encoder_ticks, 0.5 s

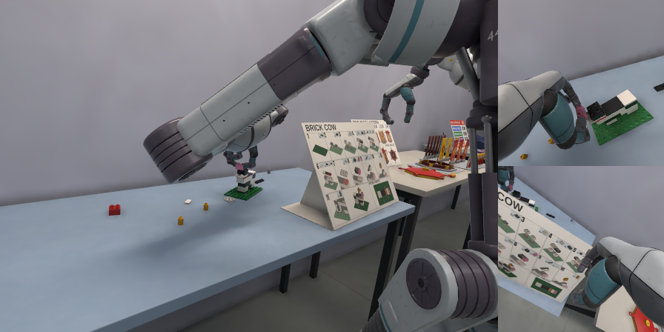R joints 82 55 -55 122 -107 86 -157, 593 -178 338, -17 -14 -98, 78 59 -22, 45, tips 21 26 153, 30 90 155, 5 91 154. L joints 22 51 -17 125 13 -106 89, 538 421 114, 1 -1 -100, -48 -88 0, 14, tips 24 -34 133, 26 -80 135, 9 -56 79. Torso joints 512. Base. Camera -554 477 394, 97 -8 -24, -6 -99 9
2975,2671,1422,3438,832,3028,261,45,21,26,153,30,90,155,5,91,154,2304,2627,1855,3472,2201,844,3066,14,24,-34,133,26,-80,135,9,-56,79,512,0,0,2048

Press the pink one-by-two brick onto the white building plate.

2975,2671,1422,3437,831,3028,261,45,21,26,153,30,90,155,6,91,154,2300,2619,1849,3461,2193,849,3069,0,25,-46,129,28,-66,129,9,-55,80,512,0,0,2048
